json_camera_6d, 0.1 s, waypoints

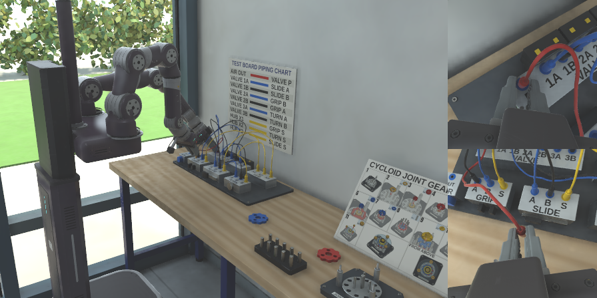R -131 12 1963, 33 56 76, 85 17 -50, 11. L -41 -2 2258, 63 76 16, -13 30 -94, 19. Base. Camera 1517, 1 -95 -31
{"right": {"position": [-0.131, 0.012, 1.963], "rotation": [0.408, -0.811, 0.420, 0.850, 0.170, -0.498], "gripper": 0.011}, "left": {"position": [-0.041, -0.002, 2.258], "rotation": [0.767, -0.571, -0.293, -0.135, 0.304, -0.943], "gripper": 0.019}, "base": [0.000, 0.000, 0.000]}

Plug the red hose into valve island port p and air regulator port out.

{"right": {"position": [-0.128, 0.014, 1.963], "rotation": [0.468, -0.821, 0.326, 0.843, 0.304, -0.444], "gripper": 0.000}, "left": {"position": [-0.068, -0.041, 2.257], "rotation": [0.769, -0.571, -0.288, -0.133, 0.298, -0.945], "gripper": 0.019}, "base": [0.000, 0.000, 0.000]}
